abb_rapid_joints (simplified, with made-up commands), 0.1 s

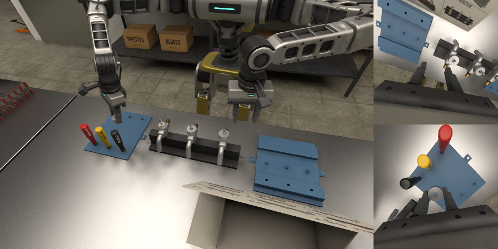R joints 102 46 -119 90 -91 67 -108, 520 -278 971, 16 -8 -98, -47 -88 0, 33. L joints 101 43 -99 103 -83 87 -104, 443 175 1048, 0 1 -100, 29 -96 -1, 46. Torso joints 478. Base. Camera 896 223 1498, -60 -33 -73, -40 91 -8
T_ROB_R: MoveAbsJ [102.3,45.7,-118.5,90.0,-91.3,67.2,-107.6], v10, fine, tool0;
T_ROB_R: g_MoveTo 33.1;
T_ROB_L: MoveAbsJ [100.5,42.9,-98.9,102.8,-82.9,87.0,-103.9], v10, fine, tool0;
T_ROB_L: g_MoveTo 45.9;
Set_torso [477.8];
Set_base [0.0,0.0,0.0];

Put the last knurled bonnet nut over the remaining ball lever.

T_ROB_R: MoveAbsJ [104.1,41.0,-116.3,93.1,-90.3,70.6,-100.5], v400, fine, tool0;
T_ROB_R: g_MoveTo 0.0;
T_ROB_L: MoveAbsJ [98.2,34.5,-98.5,96.1,-83.9,85.4,-102.3], v400, fine, tool0;
Set_base [-0.1,0.0,0.0];
